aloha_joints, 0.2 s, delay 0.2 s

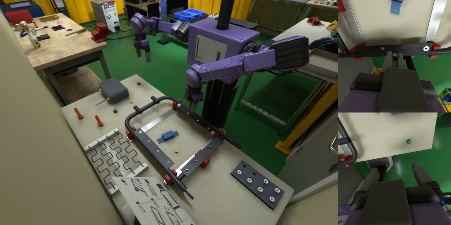R joints 150 96 50 134 -27 -138 94, 340 -351 252, 0 0 -100, 0 -100 0, 94. L joints 129 33 50 130 -53 -70 86, 357 107 141, 0 2 -100, -24 -97 -2, 17. Torso joints 755. Base. Camera 848 488 750, -45 -52 -73, -75 66 -2
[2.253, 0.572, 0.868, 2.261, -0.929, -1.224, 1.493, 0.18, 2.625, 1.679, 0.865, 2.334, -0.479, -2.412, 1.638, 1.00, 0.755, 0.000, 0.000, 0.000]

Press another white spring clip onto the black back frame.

[2.169, 0.460, 0.888, 2.214, -1.011, -1.139, 1.540, 0.00, 2.625, 1.682, 0.864, 2.335, -0.480, -2.412, 1.637, 1.00, 0.755, 0.000, 0.000, 0.000]
